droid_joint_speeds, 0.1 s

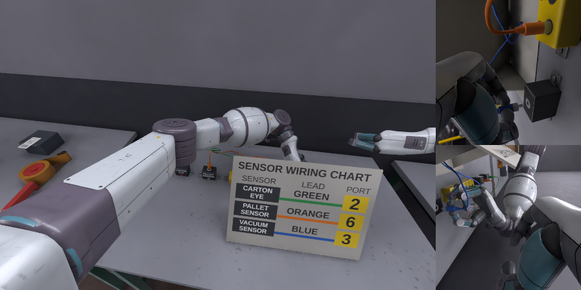R joints -35 124 23 96 28 42 0, 753 -310 254, 74 38 -55, -35 92 17, 15, tips 24 34 133, 26 83 136, 8 54 93. L joints 90 8 -88 52 -41 86 9, 703 -203 89, -5 -84 -55, 100 -8 3, 0, tips 25 -44 133, 27 -72 135, 9 -55 80. Torso joints 516. Base. Head 16 41. Camera 170 24 646, 72 21 -66, 28 -96 0

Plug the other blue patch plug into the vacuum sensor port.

[0.01, -0.01, 0.00, 0.01, 0.00, 0.00, 0.00, 0.87, 0.000, 0.000, 0.000, 0.000, 0.000, 0.000, 0.000, 0.000, 0.000, -0.01, -0.05, -0.01, -0.10, 0.00, 0.05, 0.00, 1.00, 0.000, 0.000, 0.000, 0.000, 0.000, 0.000, 0.000, 0.000, 0.000, 0.000, 0.000, 0.000, 0.00, 0.00, 0.00]
